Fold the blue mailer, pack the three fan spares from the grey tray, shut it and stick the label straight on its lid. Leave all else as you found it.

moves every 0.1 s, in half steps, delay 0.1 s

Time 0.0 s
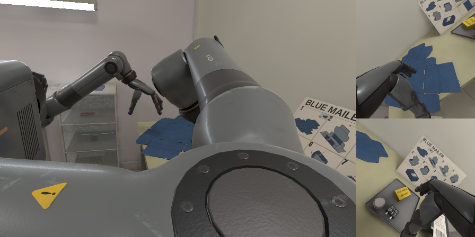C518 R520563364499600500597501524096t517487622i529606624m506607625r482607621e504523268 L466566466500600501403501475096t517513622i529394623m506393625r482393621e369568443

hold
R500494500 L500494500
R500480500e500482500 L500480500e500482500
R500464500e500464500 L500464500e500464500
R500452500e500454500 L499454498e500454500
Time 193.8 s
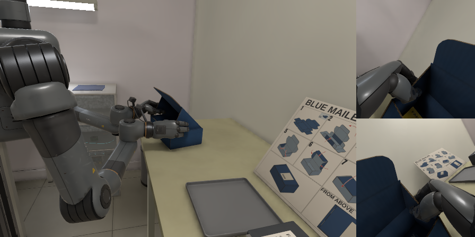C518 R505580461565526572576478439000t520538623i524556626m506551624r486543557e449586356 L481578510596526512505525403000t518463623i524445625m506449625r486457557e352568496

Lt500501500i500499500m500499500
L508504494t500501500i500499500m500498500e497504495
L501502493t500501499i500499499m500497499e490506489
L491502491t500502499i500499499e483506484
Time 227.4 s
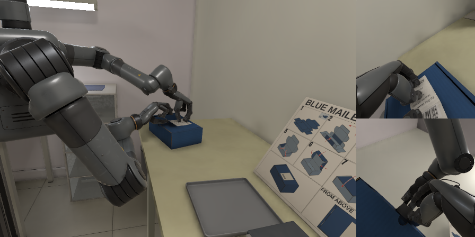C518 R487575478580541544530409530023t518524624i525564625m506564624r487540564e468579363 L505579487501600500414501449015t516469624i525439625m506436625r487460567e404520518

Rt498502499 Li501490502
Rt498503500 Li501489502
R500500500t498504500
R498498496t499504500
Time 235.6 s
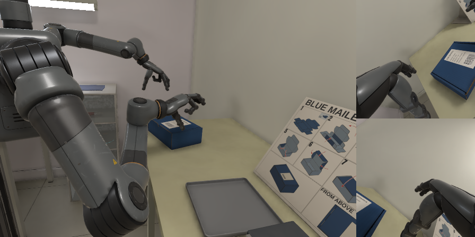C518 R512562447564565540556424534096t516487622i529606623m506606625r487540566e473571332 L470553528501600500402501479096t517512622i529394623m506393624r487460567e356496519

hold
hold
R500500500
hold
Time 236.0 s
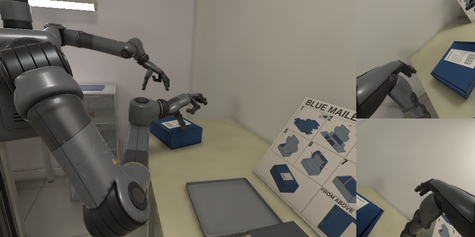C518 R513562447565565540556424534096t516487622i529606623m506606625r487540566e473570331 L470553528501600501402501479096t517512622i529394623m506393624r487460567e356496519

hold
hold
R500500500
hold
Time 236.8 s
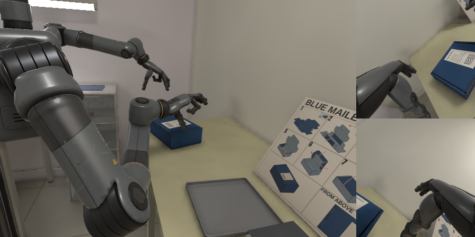C518 R513562447565565540556424534096t516487622i529606623m506606625r487540566e473570331 L470553528501600501402501479096t517512622i529394623m506393624r487460567e356496519

hold
hold
hold
hold
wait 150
done
